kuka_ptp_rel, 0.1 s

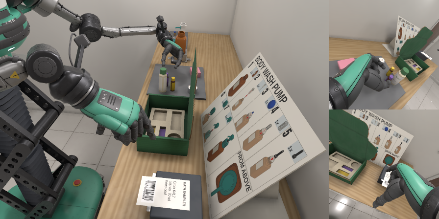R joints 39 68 -33 113 64 -65 41, 503 -266 188, -1 24 -97, 100 0 -1, 72, tips 15 -12 123, 15 105 124, 6 44 75, -10 40 66, -21 39 60. L joints 37 31 1 51 90 -82 -16, 558 299 95, -19 -84 -51, -97 23 -1, 24, tips 15 -20 125, 15 -74 126, 6 -44 74, -10 -40 66, -22 -39 59. Torso joints 334. Base. Camera 611 -642 535, -6 81 -59, 99 10 4

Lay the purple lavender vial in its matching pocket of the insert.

R: PTP_REL {A1 0.04, A2 -0.06, A3 -0.02, A4 -0.02, A5 -0.04, A6 -0.04, A7 0.00}
R: GRIP(71.6)
L: PTP_REL {A1 -0.08, A2 -0.06, A3 0.01, A4 0.00, A5 -0.01, A6 0.07, A7 -0.06}
L: GRIP(24.8)
